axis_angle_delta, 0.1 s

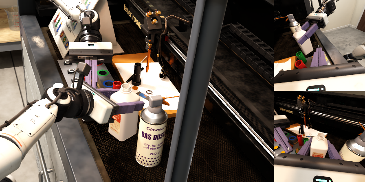R 569 63 106, 64 67 -37, 72 -69 0, 60. L 459 120 74, 14 -88 -45, -99 -15 0, 1. Base. Camera 559 -793 726, 2 82 -57, 100 3 8

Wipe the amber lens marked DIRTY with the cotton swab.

right position: 0.0 0.0 0.0; rotation: 0.78 -0.62 -0.07 0.1; gripper: 4.8
left position: -1.1 -0.2 -0.1; rotation: 0.87 -0.13 0.49 0.2; gripper: 0.0
